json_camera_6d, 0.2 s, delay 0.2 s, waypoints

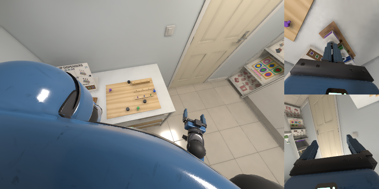R 331 125 608, 35 -60 72, -93 -32 18, 94. L -527 8 858, 0 48 88, -75 58 -32, 9. Base. Camera 908, 0 -48 -88
{"right": {"position": [0.331, 0.125, 0.608], "rotation": [-0.126, 0.733, 0.668, -0.930, -0.322, 0.178], "gripper": 0.094}, "left": {"position": [-0.527, 0.008, 0.858], "rotation": [0.665, 0.653, -0.362, -0.746, 0.584, -0.319], "gripper": 0.009}, "base": [0.000, 0.000, 0.000]}

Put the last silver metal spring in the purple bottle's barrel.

{"right": {"position": [0.331, 0.125, 0.608], "rotation": [-0.126, 0.733, 0.668, -0.930, -0.322, 0.178], "gripper": 0.094}, "left": {"position": [-0.526, 0.010, 0.862], "rotation": [0.664, 0.654, -0.362, -0.748, 0.583, -0.317], "gripper": 0.000}, "base": [0.000, 0.000, 0.000]}
